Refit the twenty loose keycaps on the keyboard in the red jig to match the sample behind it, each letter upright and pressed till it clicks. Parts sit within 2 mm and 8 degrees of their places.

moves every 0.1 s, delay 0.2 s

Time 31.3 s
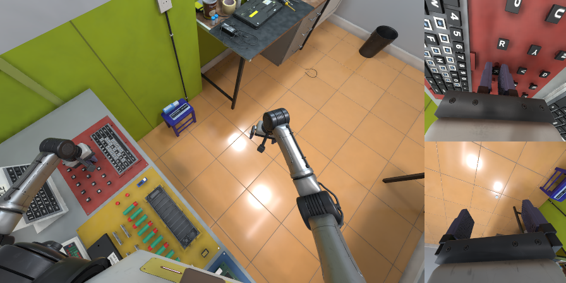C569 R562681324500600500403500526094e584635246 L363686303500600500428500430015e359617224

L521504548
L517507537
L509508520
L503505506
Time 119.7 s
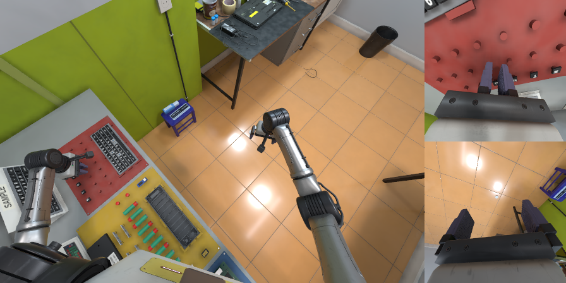C569 R562681324500600500403500526094e584635246 L350686283501600500542500409024e377636207

L485504493500480501500
L495503498
L500502501500499500500
hold
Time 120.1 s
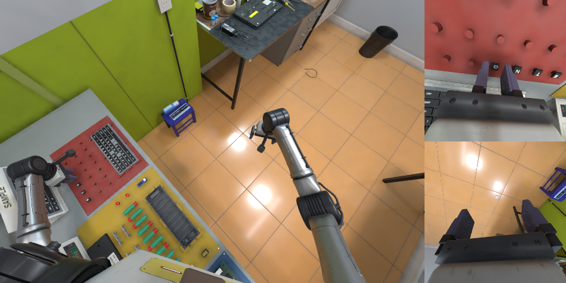C569 R562681324500600500403500526094e584635245 L342687279500600500569500428026e380638207

hold
hold
L500503500
L500507500500500501500
L500507500
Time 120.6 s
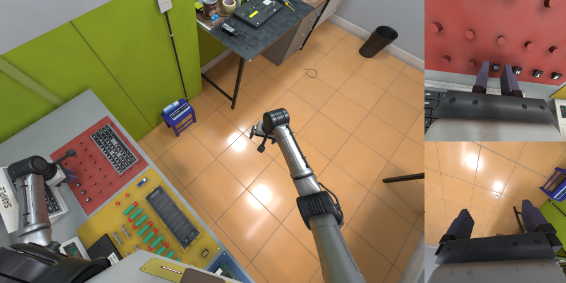C569 R562681324500600500403500526094e584635245 L342688279500600500570500428026e380638207

L500505500500500500484
hold
hold
hold
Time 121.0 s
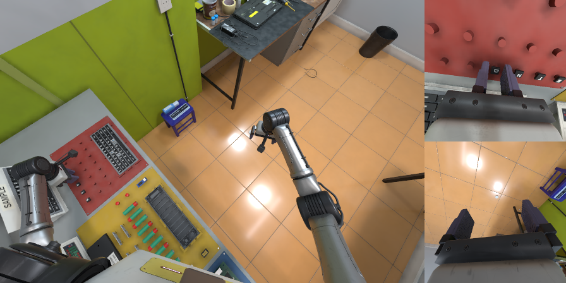C569 R562681324500600500403500526094e584635246 L342690279500600500570500428026e381639207

hold
hold
hold
L500495500500500500494
